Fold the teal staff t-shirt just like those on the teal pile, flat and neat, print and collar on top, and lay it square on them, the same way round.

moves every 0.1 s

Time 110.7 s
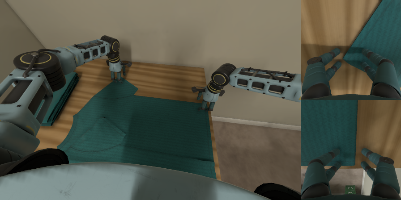C559 R566638327501600500515500599049t519467631i519533631m481533631r481467631e606550270 L449638377500600500485500401049t519533631i519467631m481468631r481533631e419560309 E508558

R500504499 L500504499
R500503499
hold
hold
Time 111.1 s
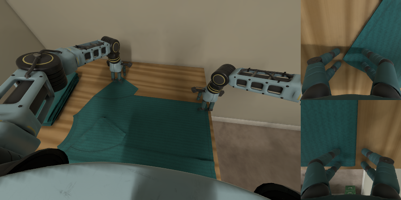C559 R566639328500600500515500599049t519467631i519533631m481533631r481467631e605550271 L449639377500600500485500401049t519533631i519467631m481467631r481532631e420561310 E508558

R500503498i500499499m500499500r500501500 L500502498i500501500m500501500r500499500
R500502497t500506500i500490498m500490499r500510499 L500502497t500494499i500510499m500510499r500490499
R500502496t500512498i500481495m500481496r500519496 L499502496t500488498i500519496m500519496r500481496
R500502496t500516496i500475493m500475493r500525493 L499502496t500483496i500524493m500524493r500475493
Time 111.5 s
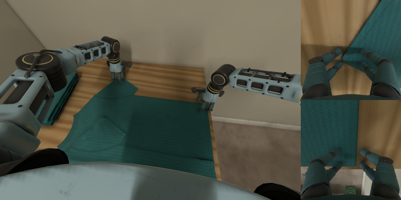C559 R566639327500600500515500599042t519470631i519528630m481529631r481471630e606550271 L449639377500600499485499401043t518530630i519471631m481471631r481529631e420561310 E508558

R500502497t500516496i500479493m500479493r500522493e500498500 L499502497t500484496i500521493m500521493r500478493
R499501497t500512498i500486496m500486496r500514496e500497500 L500501496t500489498i500514496m500514496r500485496
R499500496t500505501i500497501m500497501r500504501 L499500496t500495501i500503501m500503501r500497501
R499500495i500502503m500501502r500499502 L499499495t500499502i500498503m500499503r500501503
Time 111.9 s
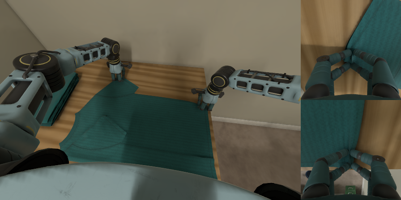C559 R566640326500600500515500599002t519488627i519505624m481508626r481492626e606550270 L449640375500600500485500401003t518513627i519494625m481492626r481508626e418561309 E508558

R499500495t500497502i500507504m500504503r500496503 L499499496t500503502i500494504m500496503r500505503
Rt500494502i500510504m500508503r500492503 L499500496t500506503i500491504m500492504r500509504
R499501496t500492503i500512504m500511504r500489504 L500500496t500508503i500489504m500489504r500511504
R499501496t500495503i500507503m500507503r500492503 L500501495t500505503i500493503m500493503r500508503
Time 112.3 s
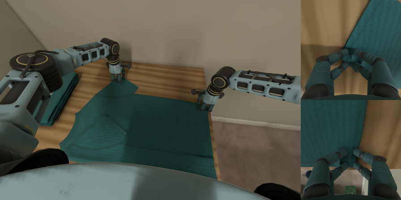C559 R566640325500600500515500599013t519485629i519515629m481515629r481487629e606550270 L449640375500600500485500401013t518515629i519486629m481486630r481513629e417561309 E508558

R500501496t500495503r500493503 L499501495t500505502i500495502r500507502
R500502496t500499501i500497500m500496500r500501501 L499502495t500502501i500499501m500501500r500503501
R500502496t500505498i500488496m500487496r500511497 L499502496t500496499i500508498m500510497r500493498
R499502495t500511495i500480492m500479491r500519492 L499502496t500490496i500517493m500518493r500484494
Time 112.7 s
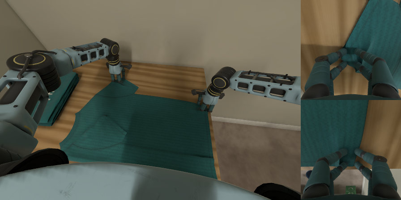C559 R566639325500600500515500599016t519485630i519516630m481517631r481485630e607550270 L449639374500600500485500401017t518516630i519483631m481483631r481516630e416560309 E508558

Rt500512495i500480491m500479490r500520491 L499502495t500487495i500521490m500522490r500479491
R499501496m500485493 Lt500489496i500517492m500517492r500483492
R500500496t500508498i500488495 L499500496t500492497m500515493r500485493
R500500495 L499500495i500513494
